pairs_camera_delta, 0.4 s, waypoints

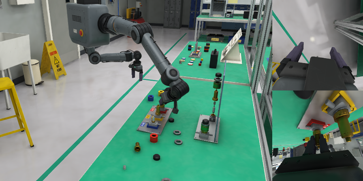R 150 64 1395, -29 33 90, -92 14 -35, 18. L 8 -111 2239, 0 92 39, 62 31 -72, 94. Base. Camera 1468, 0 -92 -39

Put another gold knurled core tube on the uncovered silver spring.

R: position x=+0 y=+0 z=+0 grip=+22 | base forward=+0 left=+0 turn_left=+0.0
